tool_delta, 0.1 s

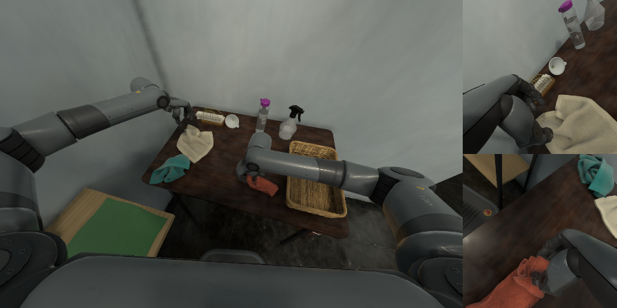R 89 620 327, 45 89 -7, -88 45 14, 11, tips 18 35 122, 25 62 124, 6 64 124, -14 62 121. L -215 478 562, 1 100 -1, -57 0 -82, 41, tips 17 -18 124, 26 -76 125, 6 -76 125, -15 -76 121. Base. Head 3 53. Camera 1357, 0 80 61, 100 0 0

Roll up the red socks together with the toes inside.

R500499502502501500489t501506498i500495499m500496499r500498500 L500500500500500500501t500500500i500501500m500500500r500500500
